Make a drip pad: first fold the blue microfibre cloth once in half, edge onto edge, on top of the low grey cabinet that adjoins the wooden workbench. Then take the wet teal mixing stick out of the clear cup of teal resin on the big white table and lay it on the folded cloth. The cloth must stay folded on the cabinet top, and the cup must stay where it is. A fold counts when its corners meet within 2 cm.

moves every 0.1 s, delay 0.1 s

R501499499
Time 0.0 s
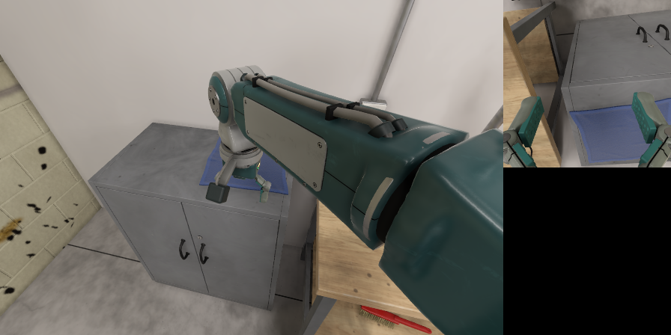C541 R493580321500600500404500527070

B500503500
B499511500
B497522499
B496534499
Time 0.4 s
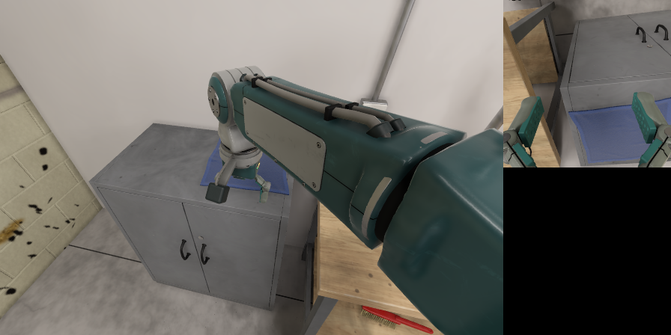C541 R493580321500600500404499527070

B495544499
B494552499
B493557499
B492562499
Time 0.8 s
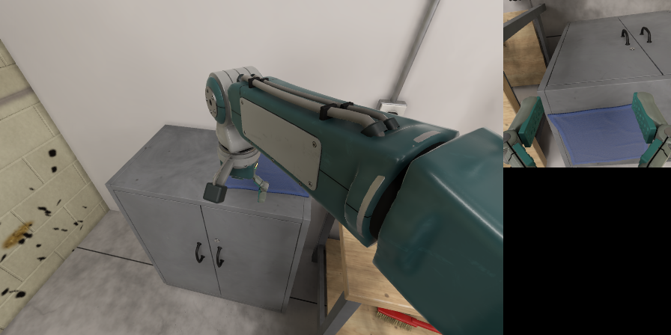C541 R492580322500600500404500527070

R500498499 B492565498
B492566498
B492566498
B492563499
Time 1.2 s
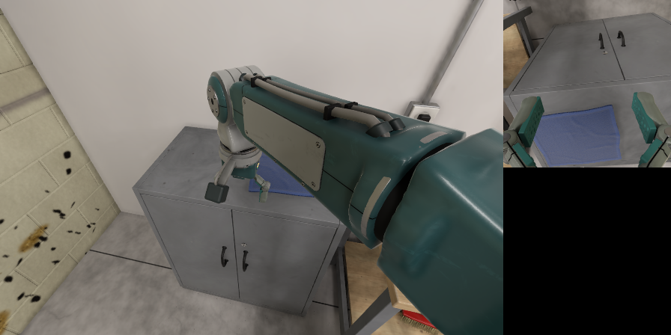C541 R493580321500600500404500527070

B493559499
B494553499
B495546499
B496538499
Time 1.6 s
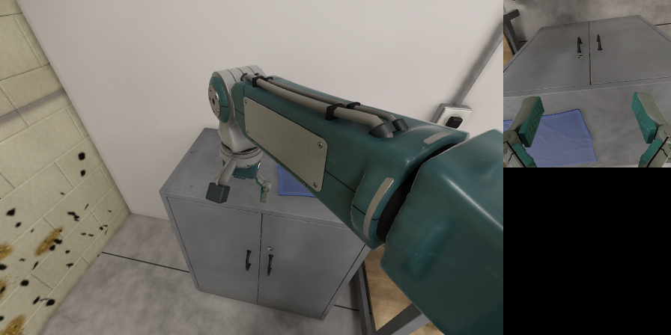C541 R494580321500600500404500527070

B497527499
B498516499
B500507500
B506506501
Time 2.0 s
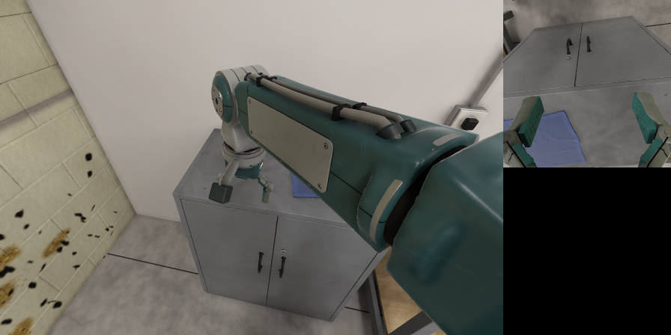C541 R495580321500600500404500528070

B516513503
B528524504
B537534506
B543540507
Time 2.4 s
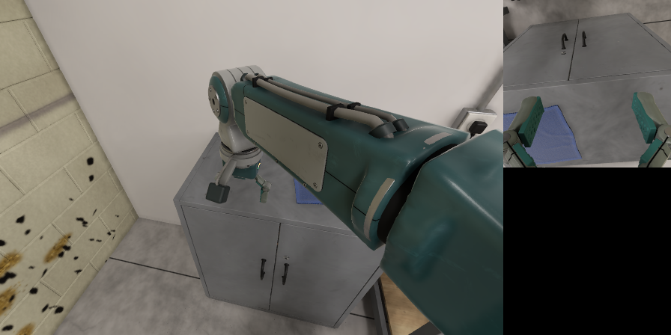C541 R493580321499600500404499527070

B546541507
B546539507
B543535506
B537529505
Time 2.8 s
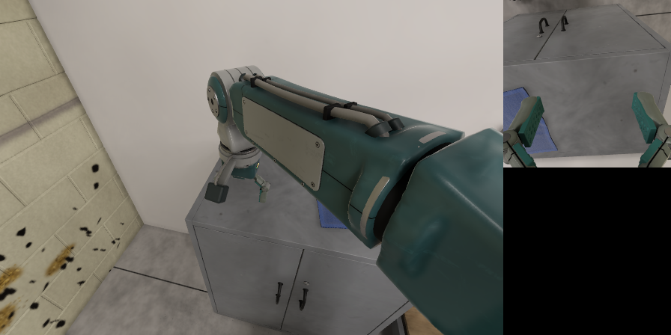C541 R493580321500600500404500527070

B528522504
B518514503
B507506502
hold
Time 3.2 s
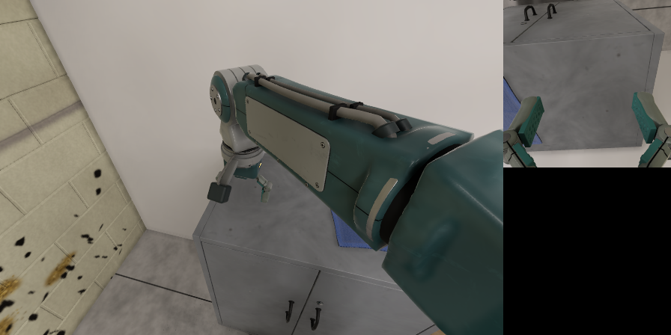C541 R494580321500600500404500527070

hold
hold
hold
hold
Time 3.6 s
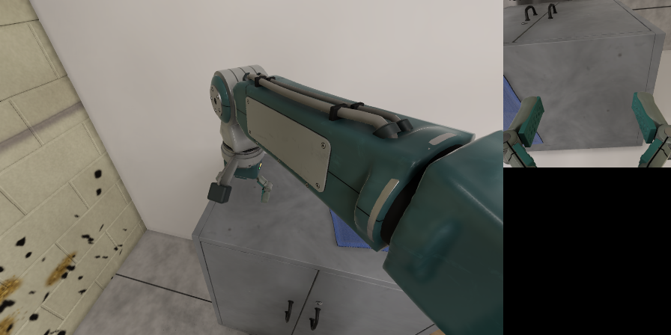C541 R494580321500600500404500527070

R514503500 B500500500
R530508500500499500497
R543511500
R549513500500499500496
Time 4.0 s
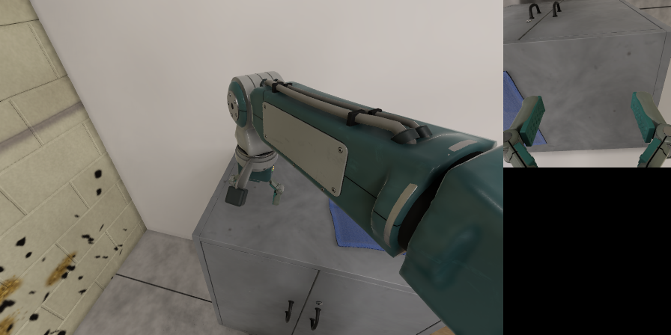C541 R504584322500600500404500527067

R552515500500499500500
R553515501
R553515501500499499500
R553516501500498499496
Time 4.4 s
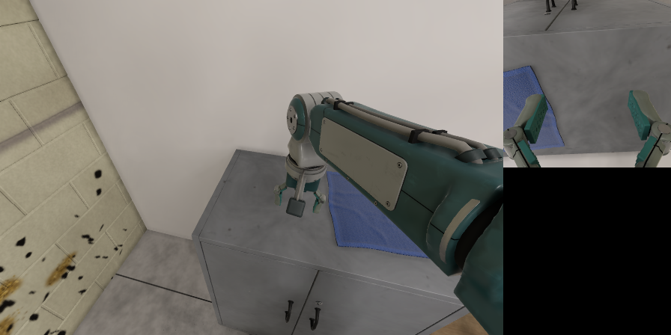C541 R526591322499600500403500525065

R553516501
R553515501500499500497
R554515501
R553515501501499499500
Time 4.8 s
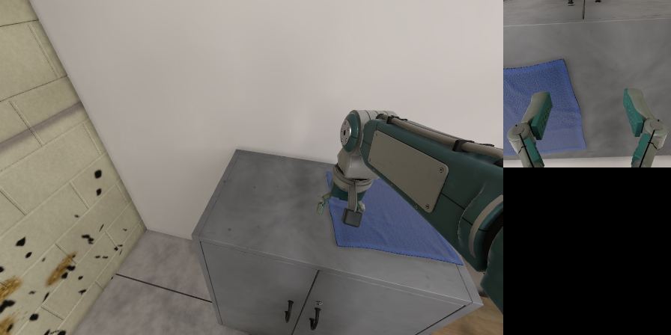C541 R548598323499600500403499524058

R553516501
R553516501500498499496
R553515501
R554515501
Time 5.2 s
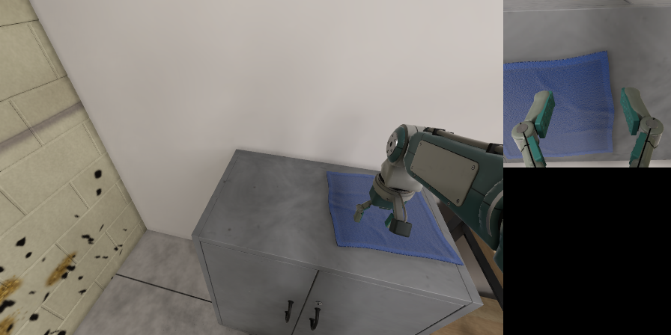C541 R571605324499600500402499522054

R553516501500499499500
R553516501500498499496
R553516502
R553515502
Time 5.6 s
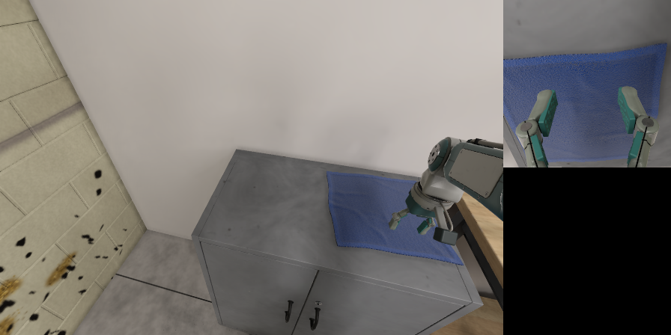C541 R593613324500600500402500520050

R552515501500499500500
R552516501500498500495
R552517501
R552519501501499499500
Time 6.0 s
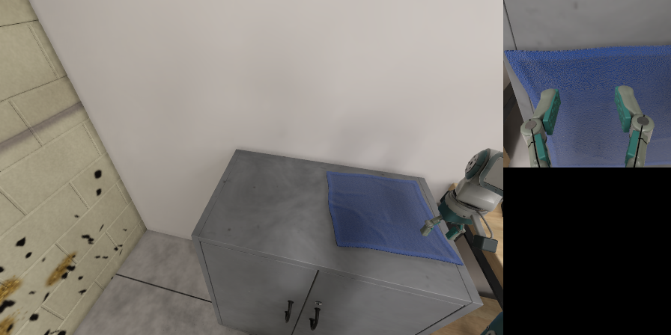C541 R615620325499600499402499518045

R546525502
R536532501500499499500
R521533500
R507528500
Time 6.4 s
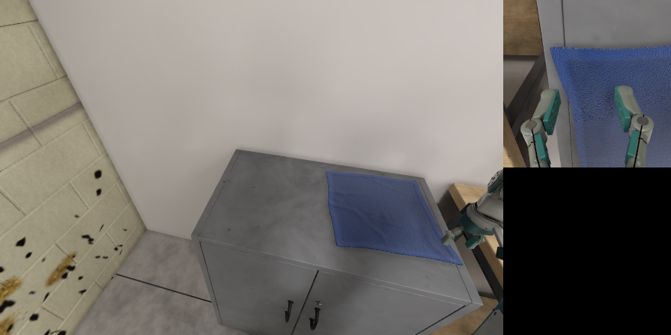C541 R630631326499600500401499517045

R500516500
R499504500
hold
hold
hold
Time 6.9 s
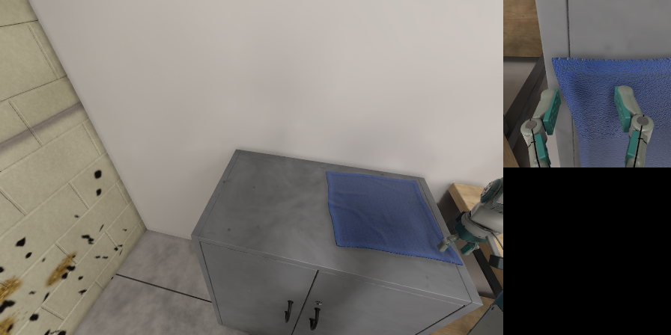C541 R631637326500600500401500517045

hold
R499497499
hold
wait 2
R499500499
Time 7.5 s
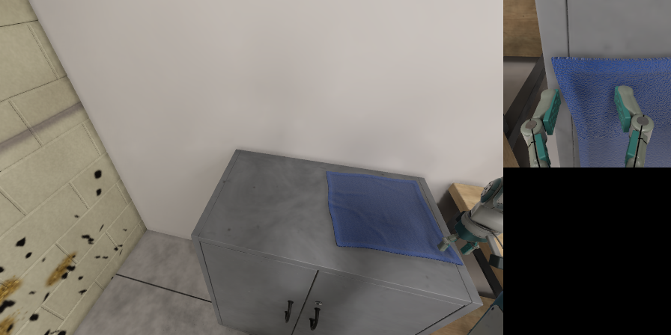C541 R631637326500600500401500517045

R499502498
R500504498
R500504498
R500504498
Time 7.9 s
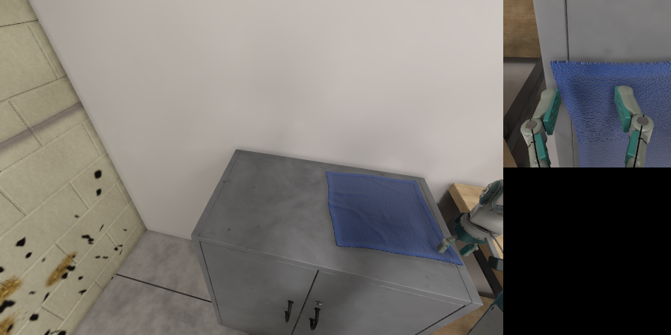C541 R631639325500600500401500517045

R499504498
R499504498
R499504499
R500504499
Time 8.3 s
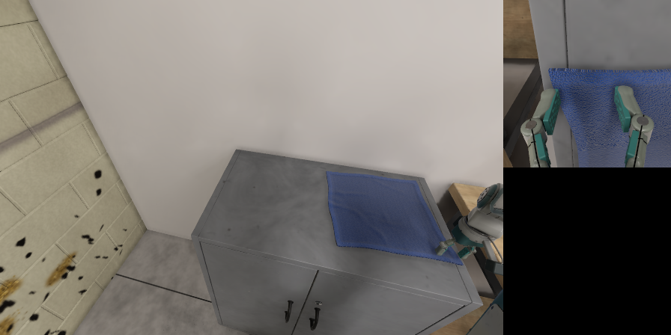C541 R631641325500600500401500517045

R500504499
R500504499
R499505499
R499505499
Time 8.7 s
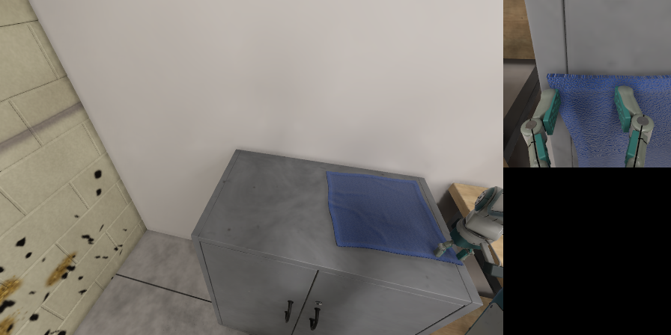C541 R631643325500600500401500517045

R500498499500500500497
R500498499
hold
hold
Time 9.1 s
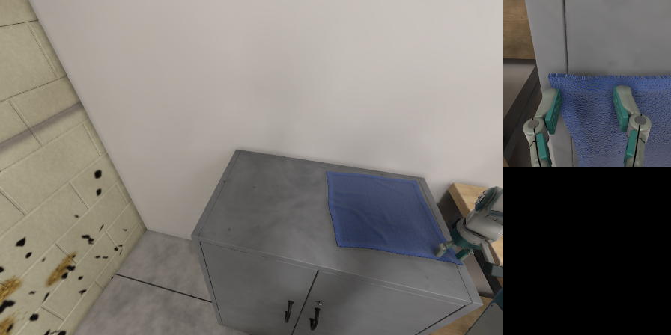C541 R631643325500600500401500517043

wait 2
R497500499500500500490
R495500500500500500490
R495500500500500500490
R495501499500500500490
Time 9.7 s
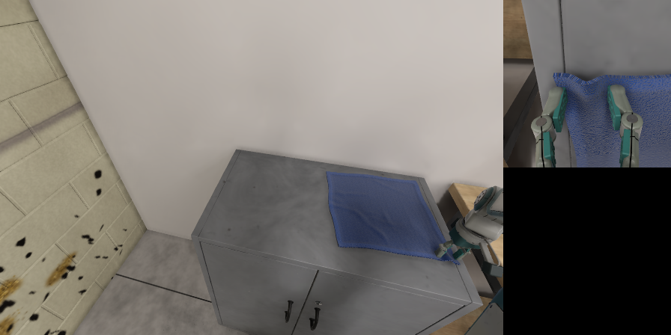C541 R630643325500600500401500517033

R494501499500500500490
R495501500500500500490
R495501500500500500490
R495501500500500500490
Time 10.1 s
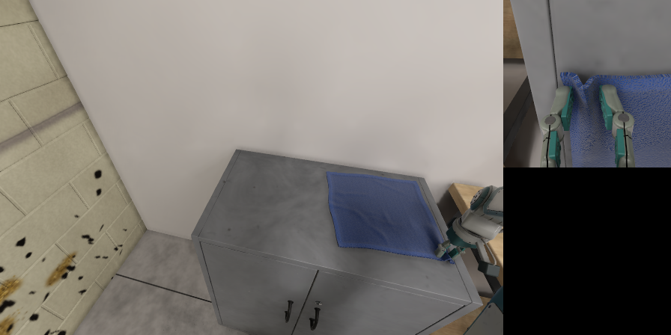C541 R628643326500600500401500517021

R495502499500500500491
R495502499500500501493
R496501499500500501493
hold
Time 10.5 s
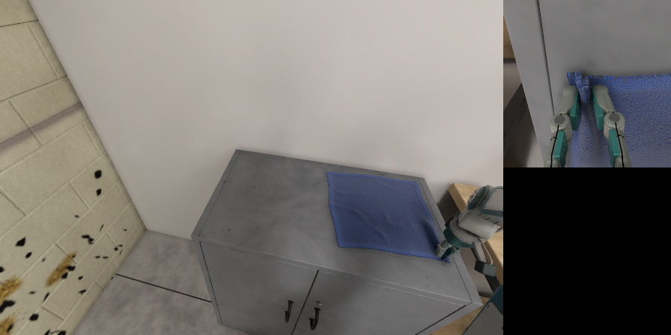C541 R627643326500600500401500517006

R498502499
hold
hold
R499502499500500500490
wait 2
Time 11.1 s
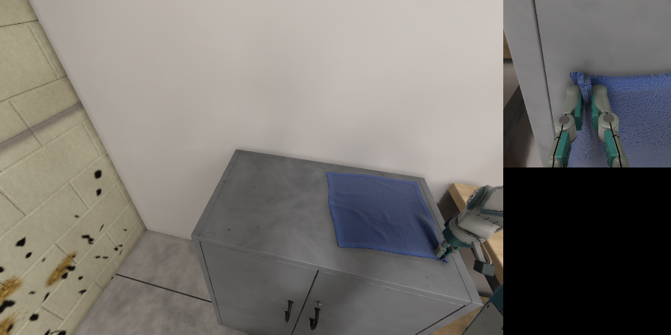C541 R626643326500600500401500517006

hold
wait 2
R497488499
R495473500
R492460501
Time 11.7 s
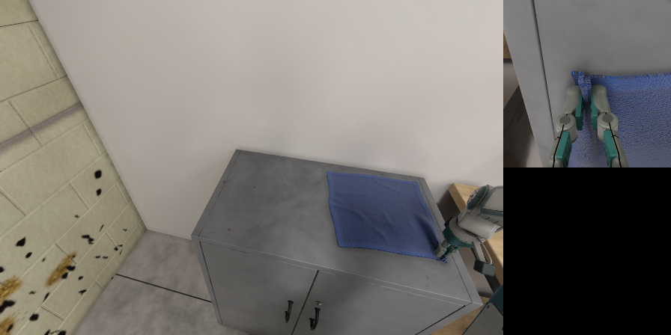C541 R626641326500600500402500517005

R488456501
R481456502
R474461503500500499500
R466469504499500496500
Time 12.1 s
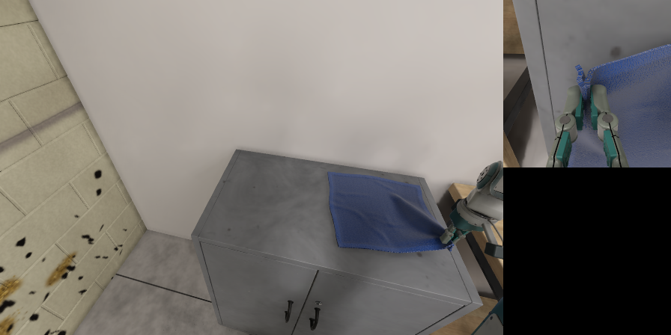C541 R619622327500600500401500517005

R461477505498500493500
R458485506498500490500
R456491506498499488500
R456500505498499487500
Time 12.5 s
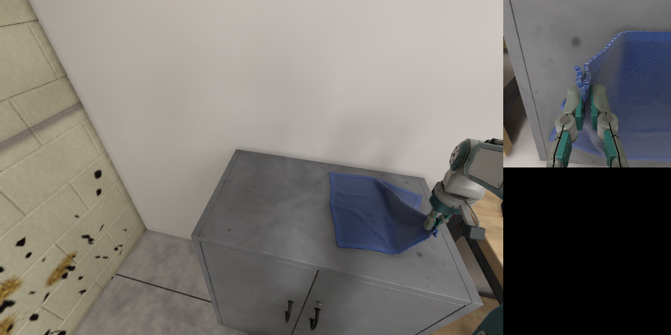C541 R602614329512599498402512517005

R457508505498500486500
R459515506498500486500
R461519505497500486500
R465525504498500486500
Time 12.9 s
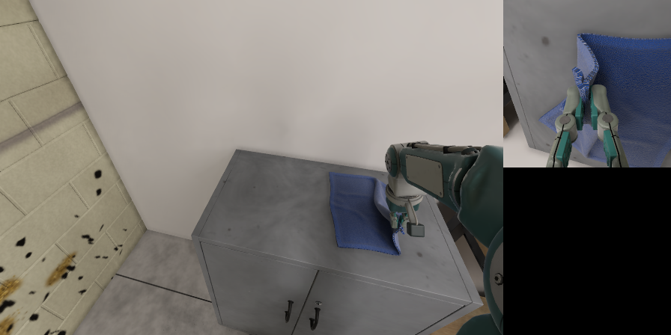C541 R586617332530595495406530516005

R470529503498500487500
R476526502498500489500
R481521502499500492500
R490511500500500496500
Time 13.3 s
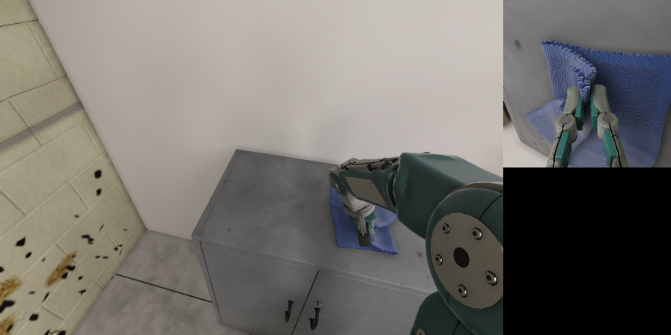C541 R572630334549587492414550514005

hold
R501499499500500500500
hold
R501500499
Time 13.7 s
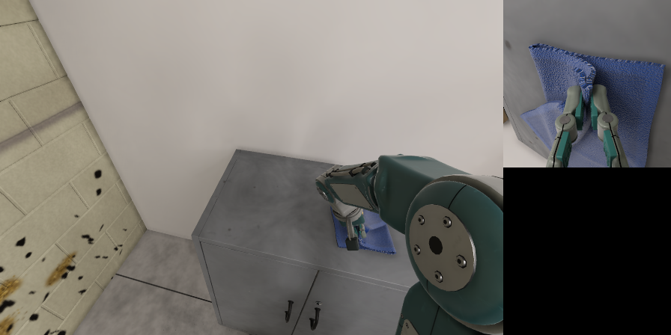C541 R570633334551586491415551514005

R500505498
R499511497
R499512497
R500509497500501500511
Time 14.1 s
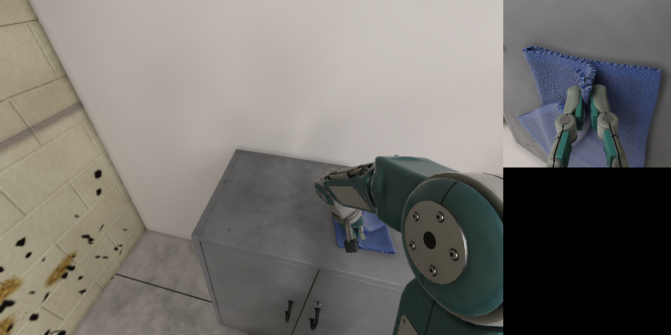C541 R570636334551586491415551514005

R500504498
R499500499500500500523
hold
R498497499500500500507
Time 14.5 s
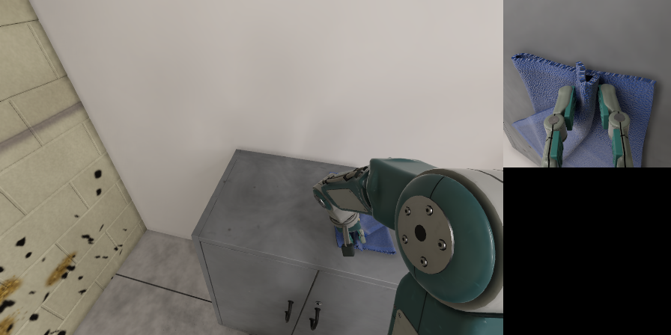C541 R569638334551586491415551515025

R494487500
R490474500500500501503
R494462497501499505500
R503457495501499509500
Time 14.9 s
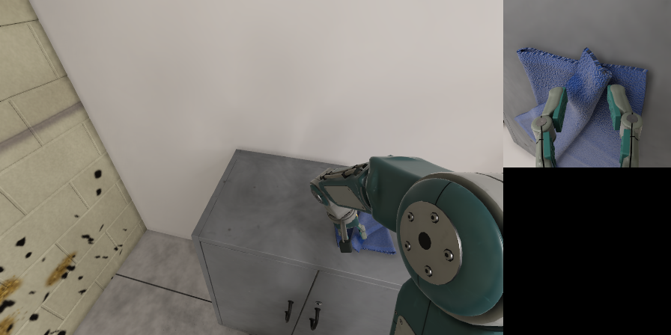C541 R566631334550586491415550514035

R518461501502499513500
R530472509502499514503
R538487518502499512500
R540499525501499509500
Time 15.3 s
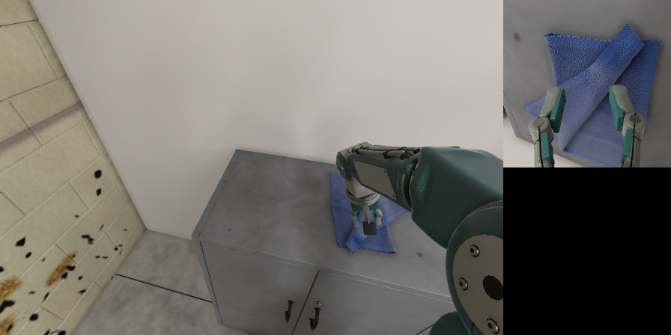C541 R575617336533594494407533514038

R541505528501499508500
R541505529502499508500
R541505529502499508500
R540505528501499507503
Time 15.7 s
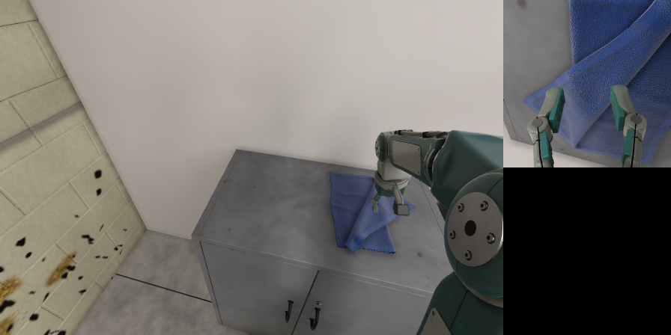C541 R592619349521598496403521513038

R540505528501499507500
R540504528502499508500
R540505529502500508500
R539507528502500508500
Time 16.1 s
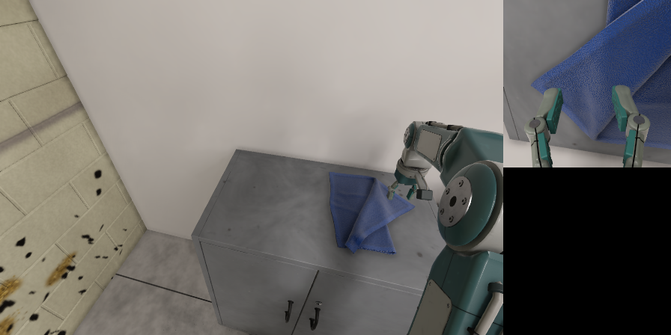C541 R609622361509600498401509512041

R532517523501499506500
R524526516501499504500
R512529508501500502500
R504525502
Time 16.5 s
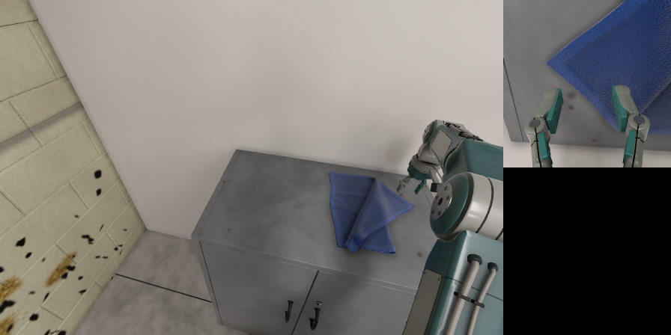C541 R622631371500600499401500511041

R499514500
hold
R499498499
hold
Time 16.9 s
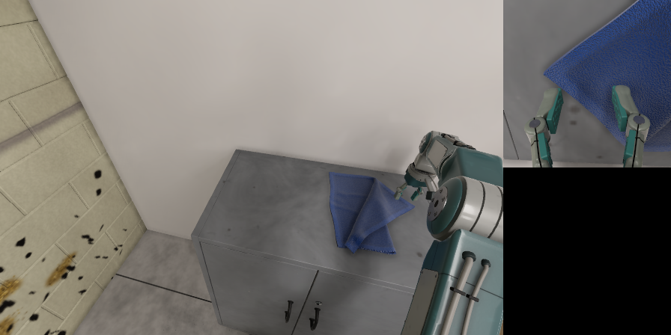C541 R622636371500600500401500512041

hold
R500500497
R501502496
R502503496
R503503496
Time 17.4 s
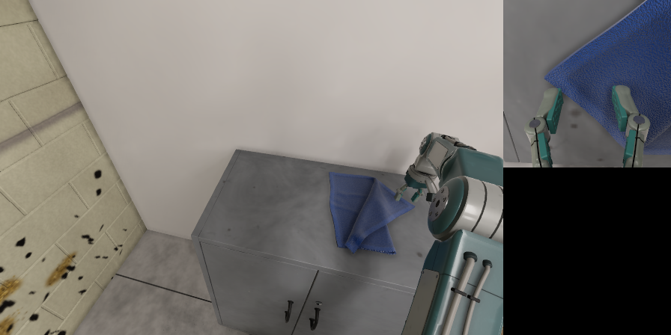C541 R623637370500600499401500512041

R503503496
R502502496
R501503496
R501503497
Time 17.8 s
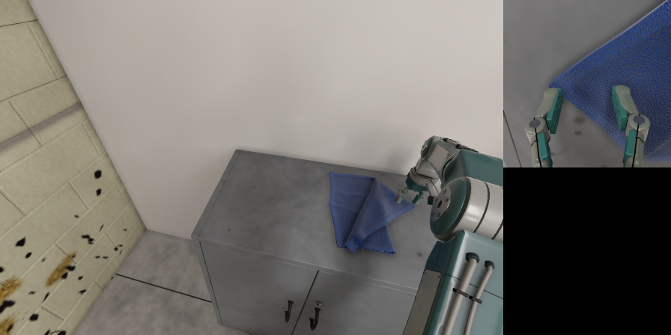C541 R624639369500600500401500512041

R501504499
R500504500501500500500
R499504499
R499504499
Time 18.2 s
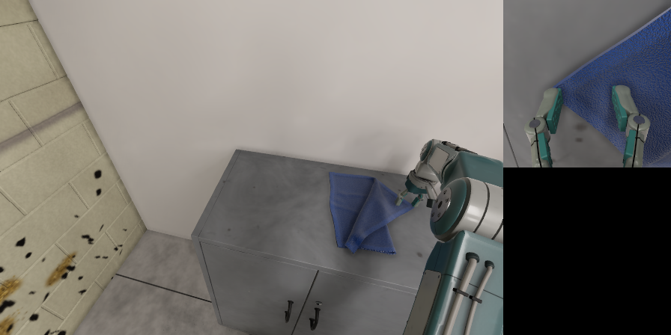C541 R624642369500600500401500512041

R500504499
R500504499
R500505499
R500507499
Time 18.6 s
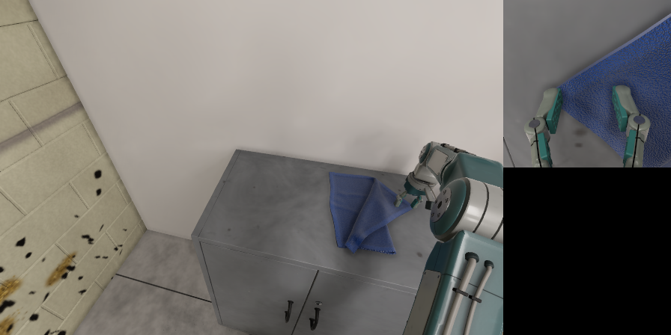C541 R624643369500600500401500512042

R500498499
hold
hold
hold
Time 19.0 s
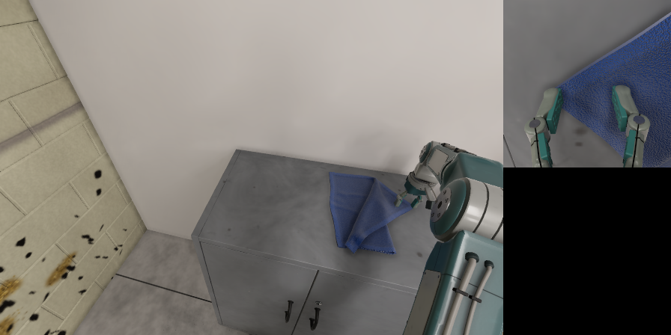C541 R624643369500600500401500512041

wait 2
R498499499500500500490
R496499499500500500490
R495499500500500500490
R496500500500500500490
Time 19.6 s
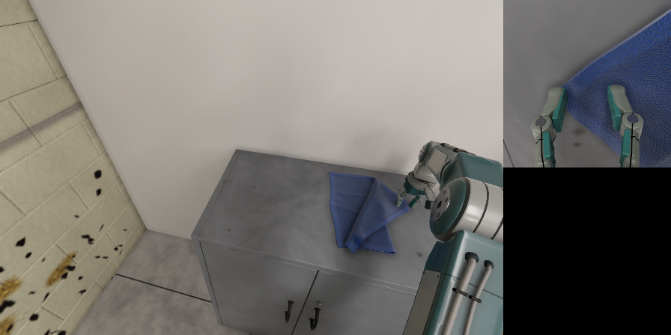C541 R623642369500600500401500512032

R495500500500499500490
R495501499500500500490
R495501499500500500490
R496501499500500500493
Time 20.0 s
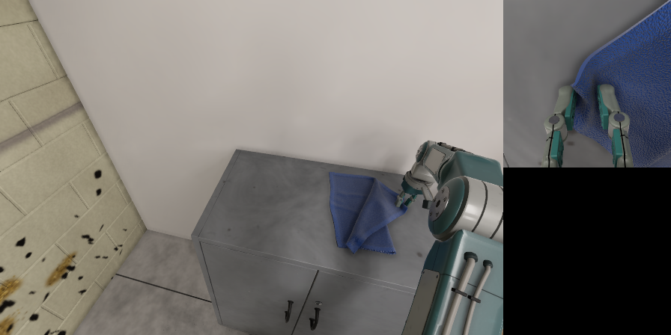C541 R621642369500600500401500511011

R495501500500500500495
R496501500
R497501499
R498501499
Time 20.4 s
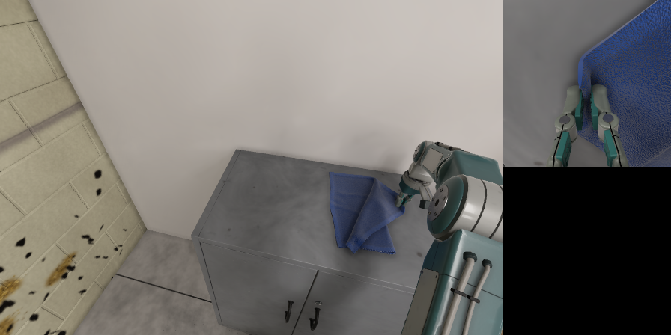C541 R620642369501600500401501511005

R498501499500500501490
hold
hold
hold
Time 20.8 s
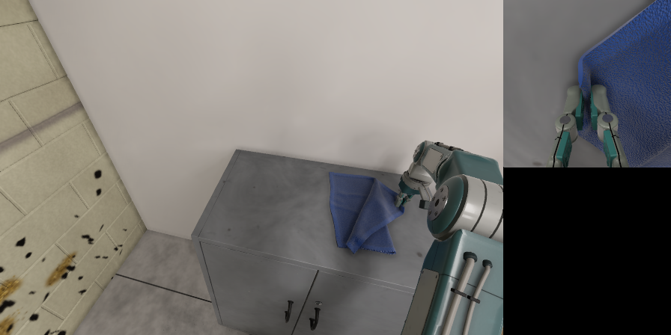C541 R620642369500600501401500511005

hold
R497489501500503497500
R494477503500507493500
R488466507501510490500
R484463510501511490500
R478465514501512489500
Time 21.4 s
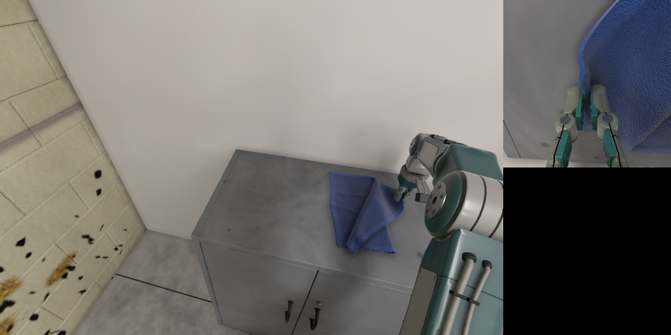C541 R616633372510599501403510522005

R474471517501512489500
R470476519501511490500
R468482520501511490500
R466489521501511490500
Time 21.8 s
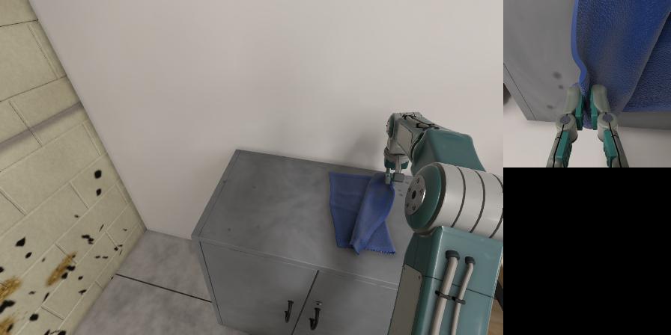C541 R605621379525597499411523538005

R466495521501511490500
R466501521501511490500
R467508521501511490500
R469515520502511490500
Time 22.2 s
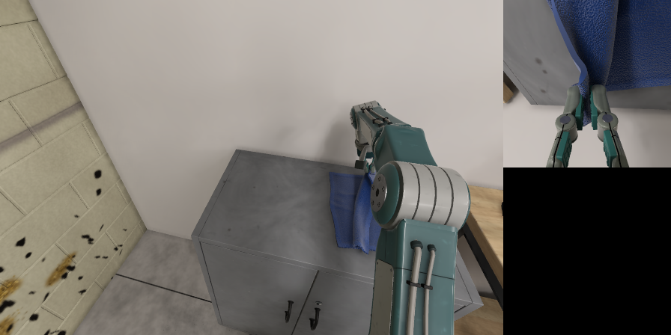C541 R592620388537593496421534551005

R472520517502510490500
R478521512501508492500
R485518508501507494500
R493509504
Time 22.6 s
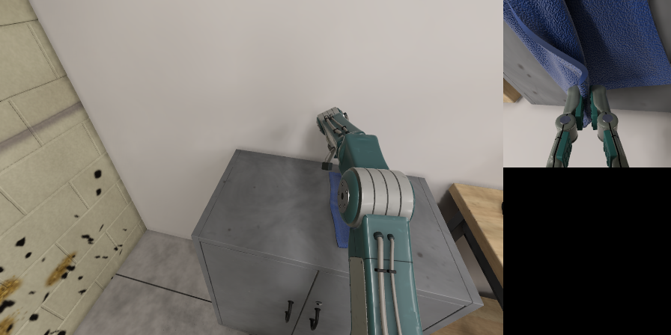C541 R579629396549586491435544563005

R498502501500501499500
hold
R501499498
hold
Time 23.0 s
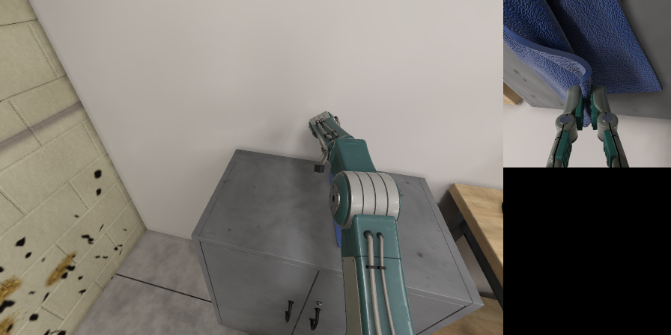C541 R578631397551586490437545564005

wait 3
R498506500
R496514502501501500500
R495516503
R495513502500500500511
